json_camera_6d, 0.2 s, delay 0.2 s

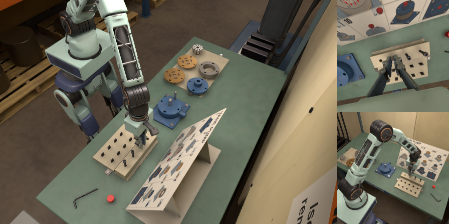R -108 122 981, -4 62 78, -53 65 -55, 10. Base. Camera 924, 4 -62 -78
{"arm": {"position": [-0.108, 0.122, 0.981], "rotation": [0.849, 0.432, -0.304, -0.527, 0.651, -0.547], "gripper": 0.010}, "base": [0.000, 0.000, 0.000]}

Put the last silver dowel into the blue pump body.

{"arm": {"position": [-0.101, 0.084, 0.950], "rotation": [0.849, 0.432, -0.304, -0.527, 0.651, -0.547], "gripper": 0.000}, "base": [0.000, 0.000, 0.000]}
